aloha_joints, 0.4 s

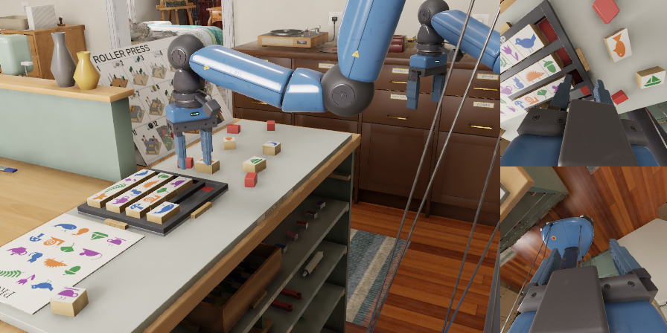R joints 0 -17 130 0 -113 0, 314 -216 106, 0 0 -100, 0 -100 0, 94. L joints 34 7 100 0 -107 -47, 405 440 74, 0 0 -100, -21 -98 0, 45. Torso joints 793. Base. Camera -480 929 456, 76 -54 -37, -59 -81 -3
[0.602, 0.122, 1.739, -0.005, -1.863, -0.817, 0.48, -0.001, -0.302, 2.272, -0.001, -1.970, 0.001, 1.00, 0.793, 0.000, 0.000, 0.000]

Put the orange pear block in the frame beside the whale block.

[0.336, 0.190, 1.651, 0.003, -1.841, 0.040, 0.48, -0.001, -0.302, 2.272, 0.000, -1.970, 0.001, 1.00, 0.793, 0.000, 0.000, 0.000]
